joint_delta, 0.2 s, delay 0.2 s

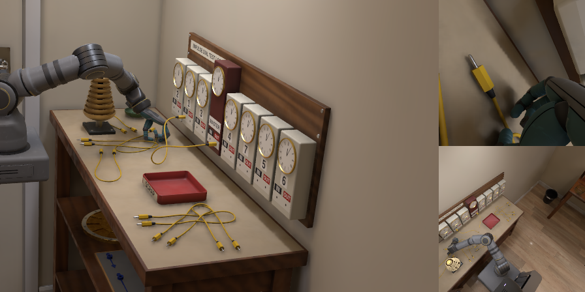R joints 21 62 61 93 78 -75 -94, 555 91 2, -10 -29 -95, 95 -32 0, 8, tips 14 25 90, 15 55 91, 5 36 61. Torso joints 533. Base. Camera -142 -1950 760, 39 86 -33, 92 -38 9

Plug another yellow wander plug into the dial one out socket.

R523462549500536471458504t499497501i499502501m500500501 T501 B500500500
